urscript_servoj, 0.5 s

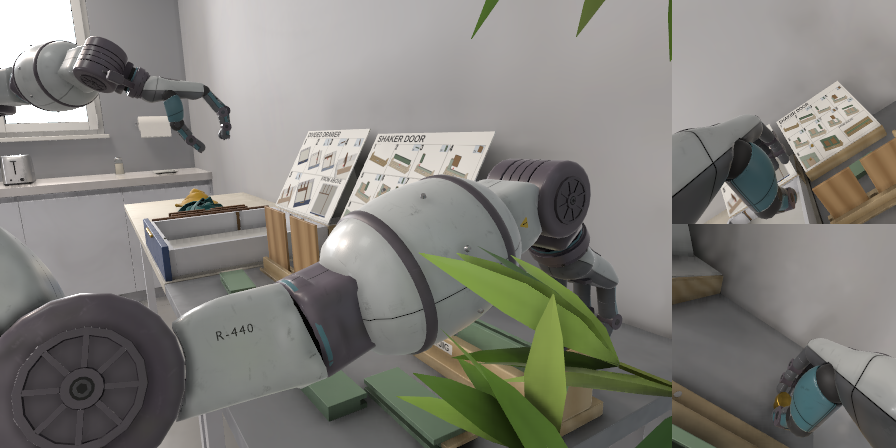R joints 51 24 -11 70 26 -68 1, 879 -384 41, 1 0 -100, 100 0 1, 20, tips 21 35 153, 30 76 155, 5 75 155. L joints 75 82 -62 143 29 -65 72, 576 298 335, 43 1 -91, -91 0 -43, 40, tips 21 -28 153, 30 -88 155, 6 -88 154. Torso joints 539. Base. Camera 347 -731 342, 45 87 -21, 88 -47 -4
servoj([0.8972, 0.4181, -0.1887, 1.2244, 0.4484, -1.1865, 0.0251]) # right
rq_move(212) # right
set_thumb([0.021, 0.035, 0.153]) # right
set_index([0.030, 0.076, 0.155]) # right
set_middle([0.005, 0.075, 0.155]) # right
servoj([1.3020, 1.4293, -1.0834, 2.4906, 0.5136, -1.1389, 1.2552]) # left
rq_move(170) # left
set_thumb([0.021, -0.028, 0.153]) # left
set_index([0.030, -0.088, 0.155]) # left
set_middle([0.006, -0.088, 0.154]) # left
set_torso([0.539])
set_base([0.000, 0.000, 0.0000])

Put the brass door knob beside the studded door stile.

servoj([0.8239, 0.4423, -0.1777, 1.5492, 0.4287, -1.4119, 0.1533]) # right
rq_move(243) # right
set_thumb([0.023, 0.050, 0.149]) # right
set_index([0.029, 0.066, 0.152]) # right
set_middle([0.006, 0.072, 0.153]) # right
set_base([0.000, 0.000, 0.0001])
